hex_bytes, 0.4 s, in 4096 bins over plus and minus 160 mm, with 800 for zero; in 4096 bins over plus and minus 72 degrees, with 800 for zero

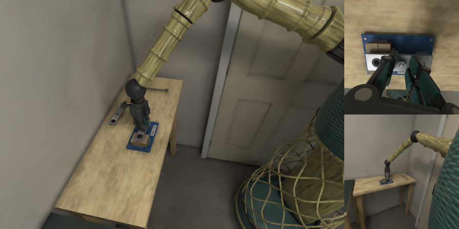R -154 742 619, -1 100 0, 44 0 90, 27. Base. Camera 819, 0 73 68, 100 1 0

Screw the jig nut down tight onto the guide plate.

7F68058037FC7FD5C7C13800800800
